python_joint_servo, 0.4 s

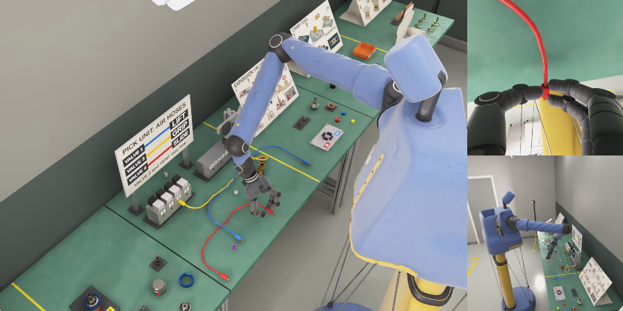R joints 84 39 -124 111 -60 10 -77, 478 -196 56, -46 11 -88, -53 -83 17, 7, tips 0 -15 158, 15 14 159, -15 15 161. Torso joints 908. Camera 312 1094 1699, 17 -68 -71, -97 -24 0
arm.servo_j([1.462, 0.678, -2.162, 1.930, -1.040, 0.179, -1.350])
arm.gripper.move(0.007)
arm.move_thumb(0.000, -0.015, 0.158)
arm.move_index(0.015, 0.014, 0.159)
arm.move_middle(-0.015, 0.015, 0.161)
torso.move(0.908)

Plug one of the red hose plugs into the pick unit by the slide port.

arm.servo_j([1.461, 0.682, -2.146, 1.926, -1.037, 0.190, -1.313])
arm.gripper.move(0.000)
arm.move_thumb(0.000, -0.004, 0.151)
arm.move_index(0.015, 0.008, 0.156)
arm.move_middle(-0.015, 0.001, 0.153)
